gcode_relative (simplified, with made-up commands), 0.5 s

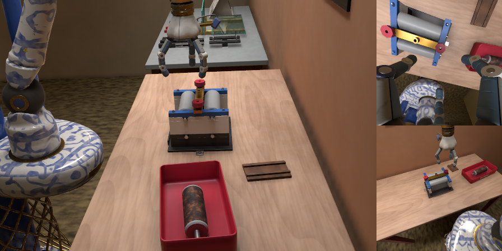R 470 201 251, 0 0 -100, 13 -99 0, 99, tips 0 -58 147, 50 29 147, -50 29 147. Base. Camera 934 -811 627, -38 81 -44, 92 39 -6

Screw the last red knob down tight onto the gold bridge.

M2
